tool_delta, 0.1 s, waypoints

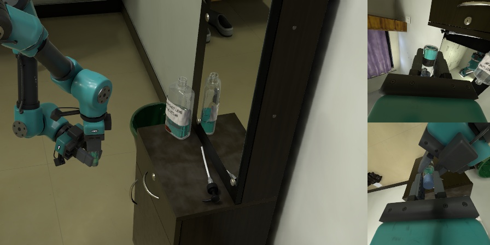R -158 1149 1281, 0 100 0, -18 0 98, 22. L -159 1201 1282, 81 25 -53, 55 0 84, 26. Camera 1254, 5 63 77, 100 -8 0

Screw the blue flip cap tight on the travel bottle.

R500500499500500530494 L500500500499500500474
